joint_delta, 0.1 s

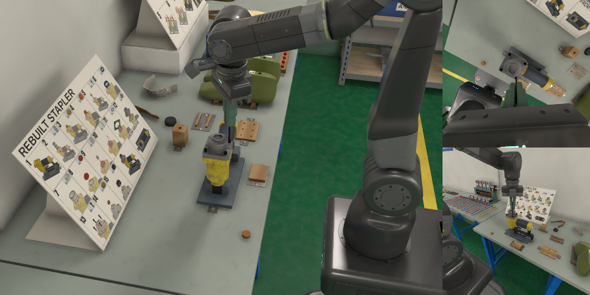R joints 3 12 97 0 71 -38, 423 -82 1025, 0 0 -100, 58 -81 0, 3. Torso joints 403. Base. Camera 261 821 1673, 15 -77 -62, -98 -20 1

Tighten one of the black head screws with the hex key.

R501499501501499234497
